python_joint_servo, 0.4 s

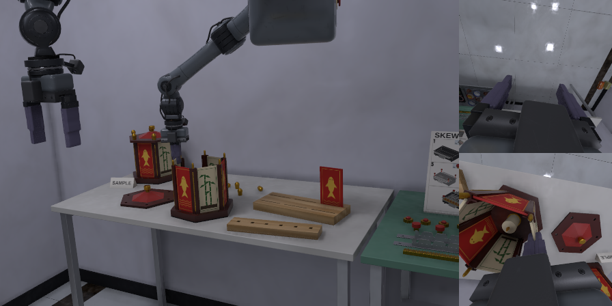R joints 61 45 -96 42 -56 5 -4, 502 -522 202, 0 0 -100, 100 6 0, 3. L joints 115 55 -128 112 -69 7 -147, 440 330 462, 0 0 -100, 94 -34 0, 94. Torso joints 728. Base. Camera -101 1151 628, 23 -95 -23, -97 -22 -5
right.servo_j([1.061, 0.790, -1.678, 0.729, -0.986, 0.093, -0.074])
right.gripper.move(0.003)
left.servo_j([2.011, 0.966, -2.234, 1.960, -1.210, 0.118, -2.559])
left.gripper.move(0.094)
torso.move(0.728)
base.move(0.000, 0.000, 0.000)

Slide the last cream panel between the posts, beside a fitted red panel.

right.servo_j([1.028, 0.730, -1.692, 0.630, -0.951, 0.124, -0.094])
left.servo_j([2.012, 0.967, -2.234, 1.960, -1.211, 0.118, -2.560])
